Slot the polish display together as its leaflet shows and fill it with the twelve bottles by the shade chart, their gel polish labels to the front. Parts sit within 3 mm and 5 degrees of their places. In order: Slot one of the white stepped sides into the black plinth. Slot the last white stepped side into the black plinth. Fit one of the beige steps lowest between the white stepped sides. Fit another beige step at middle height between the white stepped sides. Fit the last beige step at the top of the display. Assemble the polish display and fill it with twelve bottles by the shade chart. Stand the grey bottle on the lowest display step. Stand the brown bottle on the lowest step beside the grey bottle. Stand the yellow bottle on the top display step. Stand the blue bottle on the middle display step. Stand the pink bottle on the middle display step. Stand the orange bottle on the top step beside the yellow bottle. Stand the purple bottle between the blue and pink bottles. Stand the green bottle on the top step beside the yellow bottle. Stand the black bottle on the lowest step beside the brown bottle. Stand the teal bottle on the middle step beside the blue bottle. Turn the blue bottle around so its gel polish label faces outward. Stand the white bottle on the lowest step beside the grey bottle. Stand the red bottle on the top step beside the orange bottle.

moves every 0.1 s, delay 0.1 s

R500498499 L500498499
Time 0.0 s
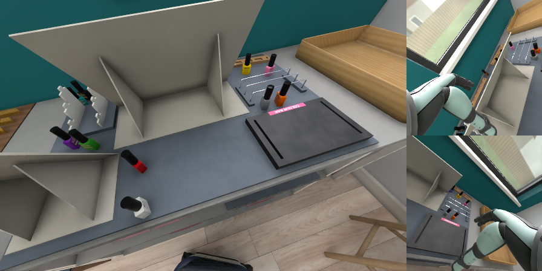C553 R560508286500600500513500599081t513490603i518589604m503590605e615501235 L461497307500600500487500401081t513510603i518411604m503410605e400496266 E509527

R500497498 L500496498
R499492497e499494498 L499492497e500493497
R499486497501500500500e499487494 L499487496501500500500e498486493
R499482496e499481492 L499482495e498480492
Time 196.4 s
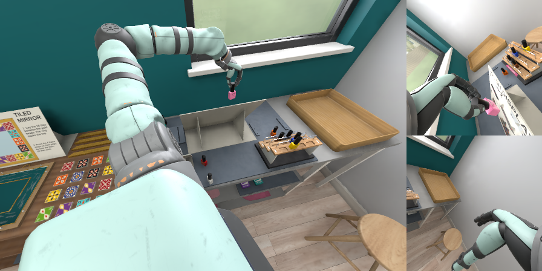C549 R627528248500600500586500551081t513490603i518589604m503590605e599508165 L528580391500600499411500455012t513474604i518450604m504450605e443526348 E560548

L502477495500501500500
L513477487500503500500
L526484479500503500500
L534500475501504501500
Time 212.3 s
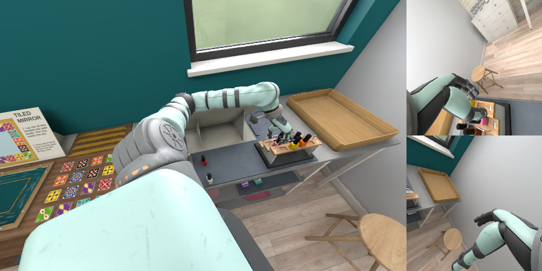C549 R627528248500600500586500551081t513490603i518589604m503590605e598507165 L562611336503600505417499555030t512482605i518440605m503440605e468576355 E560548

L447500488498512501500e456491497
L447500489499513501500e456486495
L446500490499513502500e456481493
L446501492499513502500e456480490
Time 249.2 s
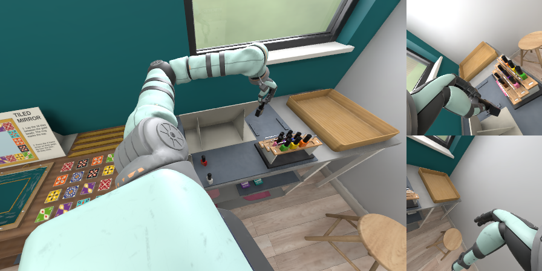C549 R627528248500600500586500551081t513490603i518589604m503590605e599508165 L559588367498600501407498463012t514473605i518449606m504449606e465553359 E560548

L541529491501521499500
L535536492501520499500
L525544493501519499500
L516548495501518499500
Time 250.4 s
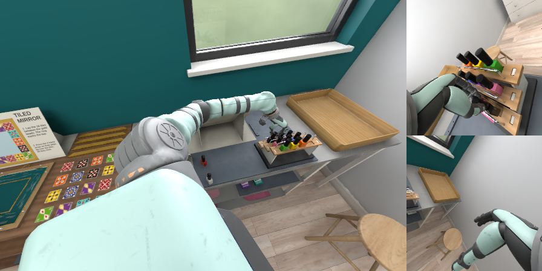C549 R627528248500600500586500551081t513490603i518589604m503590605e598508165 L582633363499600502402499522012t514473605i518449606m504449606e490583350 E560548

hold
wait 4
L498498500
hold
L499498499
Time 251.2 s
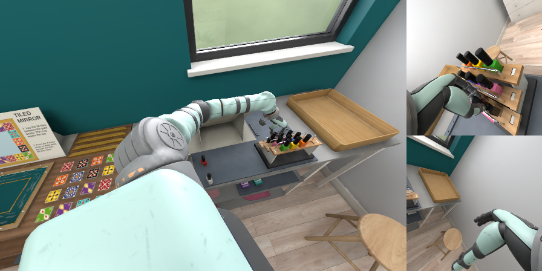C549 R627528248500600500586500551081t513490603i518589604m503590605e598508165 L582633363499600502402499522012t514473605i518449606m504449606e490583350 E560548

hold
hold
L499499499499493498500
L499499499498488497500
L499499499499491498500
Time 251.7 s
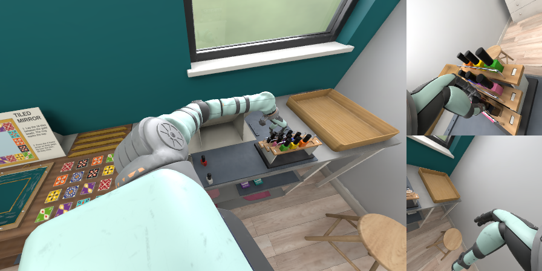C549 R627528248500600500586500551081t513490603i518589604m503590605e598508165 L582633363500600501402500517012t514473605i518449606m504449606e488584350 E560548

L499500499
hold
hold
hold
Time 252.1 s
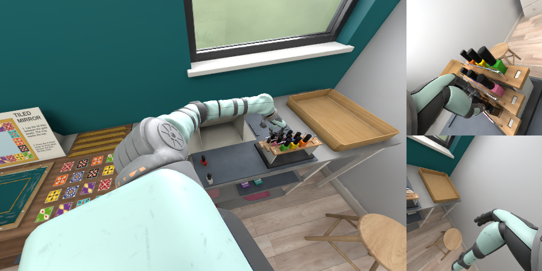C549 R627528248500600500586500551081t513490603i518589604m503590605e599508165 L582633363502600500400502510012t514473605i518449606m504449606e487584350 E560548

hold
L499499499
L499500499500499499500
L499503499
L499505499
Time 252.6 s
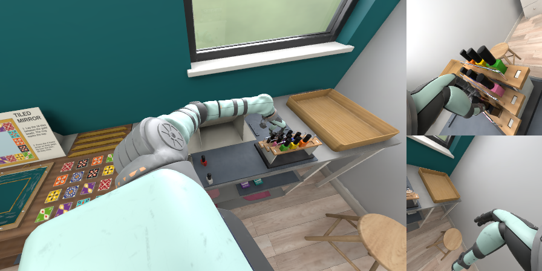C549 R627528248500600500586500551081t513490603i518589604m503590605e598508165 L582634363502600500400502509012t514473605i518449606m504449606e487585350 E560548

L500504499
L500502499
hold
L499499499
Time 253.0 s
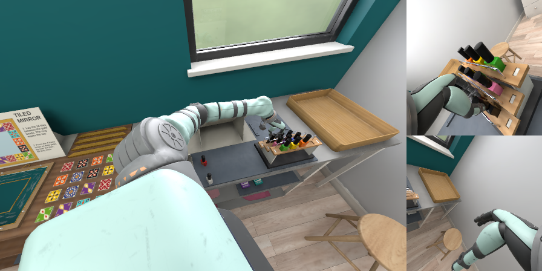C549 R627528248500600500586500551081t513490603i518589604m503590605e598508165 L582636363502600500400502509012t514473605i518449606m504449606e487586349 E560548

hold
hold
Lt499499500i500501500m500501500
Lm500501500
Lt500501500i500499500m500499500
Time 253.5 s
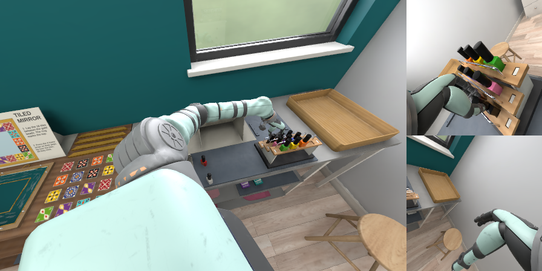C549 R627528248500600500586500551081t513490603i518589604m503590605e598508165 L582636363502600500400502509014t513475605i518448606m504449606e487586349 E560548

hold
Lt500501499i500498499m500498499
Lt500502500i500498500m500498500
Lt500505500i500493500m500494500
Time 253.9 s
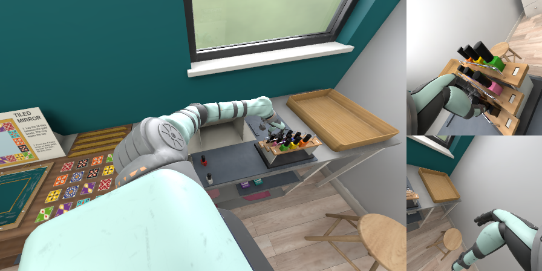C549 R627528248500600500586500551081t513490603i518589604m503590605e598508165 L582636363502600500400502509016t514476605i518447606m504447606e487586349 E560548

Li500495500m500495500
Lt500502499
Li500500499
L499496499t499500500i500500499
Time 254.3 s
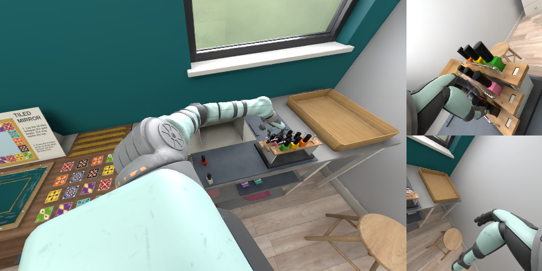C549 R627528248500600500586500551081t513490603i518589604m503590605e599508165 L582636363502600500400502509025t513480604i518442606m503442606e487586349 E560548

L498487499t499503500i500498499m500497499
L493478498
L476480497m500498500
L459486495
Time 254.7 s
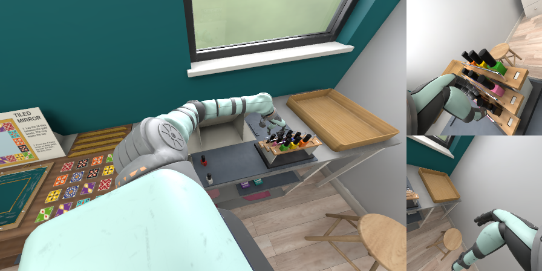C549 R627528248500600500586500551081t513490603i518589604m503590605e598508165 L579631362503600500400503509029t513482604i518440605m503440605e485584351 E560548

L450492493
L447497493e450491502
L447500494e450490498
L447502494e452484496
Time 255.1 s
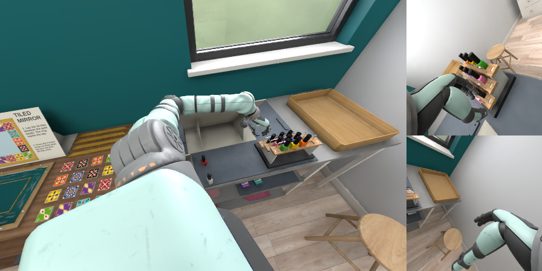C549 R627528248500600500586500551081t513490603i518589604m503590605e599507165 L555628359503600501400503508030t513482604i518440605m503439605e459578353 E560548

L447502493
L447502493500499501500
L447502493500497501500
L447502493499494502500
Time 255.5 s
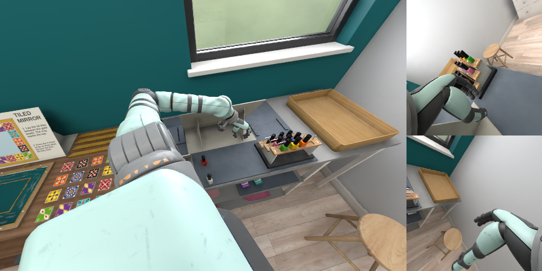C549 R627528248500600500586500551081t513490603i518589604m503590605e599508165 L535630357503600501400503507030t513482604i518440605m503439605e443570351 E560548

L447502493499492502500
Re500500501 L447502493500491502500e470461485
Re500500501 L448502492500491503500e470470480
L448502492499490503500e466483474
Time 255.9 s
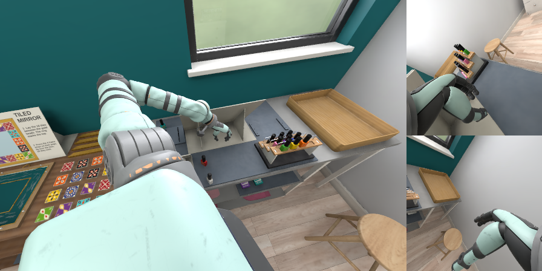C549 R627528248500600500586500551081t513490603i518589604m503590605e599507165 L509631354500600501400500493030t513482604i518440605m503439605e424549342 E560548

L448502493499489502500e460495466
L447501494500488502500e455508455
L446501495500487503500e454518445
L445501496500487504500e461523440
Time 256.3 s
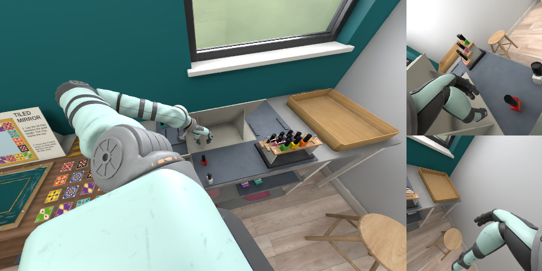C549 R627528248500600500586500551081t513490603i518589604m503590605e599507165 L490631351498600499403498478030t513482604i518440605m503439605e411550329 E560548

L446501498500487503500e470522439
L447502502499487503500e478520443
L448502510499487503500e487522451
L451501519499488503500e494524462
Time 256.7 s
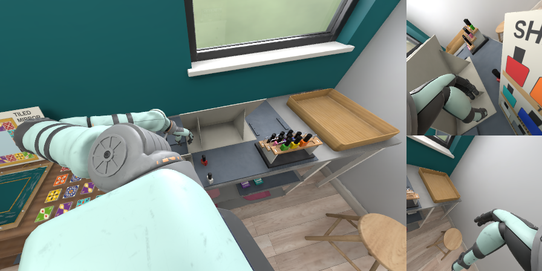C549 R627528248500600500586500551081t513490603i518589604m503590605e599508165 L467632351494600497409494459030t513482604i518440605m503439605e397559303 E560548

L456502528499488503500e502530478
L461502536499488503500e507533491
L466502541499488503500e511531506
L471502544499489502500e511520518
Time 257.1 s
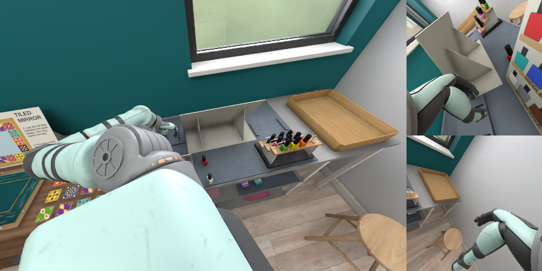C549 R628528248500600500586500551081t513490603i518589604m503590605e599508165 L447634367492599494419490443030t513482604i518440605m503439605e399575294 E560548

L473502545499490502500e510508527
L473500546500490502500e510502530
L473500546500491502500e513503532
L474501545500493502500
